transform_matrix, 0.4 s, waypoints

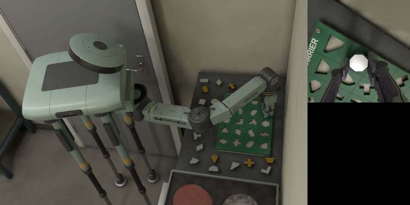R 854 -30 41, 0 0 -100, 26 -97 0, 38. Base. Camera 557 -1157 1578, -14 63 -76, 98 -2 -19
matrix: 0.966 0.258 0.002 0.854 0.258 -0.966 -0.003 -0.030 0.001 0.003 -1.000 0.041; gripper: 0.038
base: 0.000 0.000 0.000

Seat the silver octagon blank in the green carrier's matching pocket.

matrix: 0.966 0.258 0.002 0.854 0.258 -0.966 -0.003 -0.030 0.002 0.003 -1.000 0.035; gripper: 0.048
